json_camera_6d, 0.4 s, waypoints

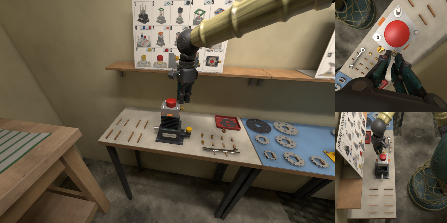R 73 -62 595, -1 82 58, -29 -55 78, 12. Camera 508, 0 -82 -57
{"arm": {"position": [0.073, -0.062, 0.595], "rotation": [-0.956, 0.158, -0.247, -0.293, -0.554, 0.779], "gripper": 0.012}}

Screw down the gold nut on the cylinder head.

{"arm": {"position": [0.073, -0.052, 0.582], "rotation": [-0.909, -0.247, 0.336, 0.416, -0.518, 0.747], "gripper": 0.000}}
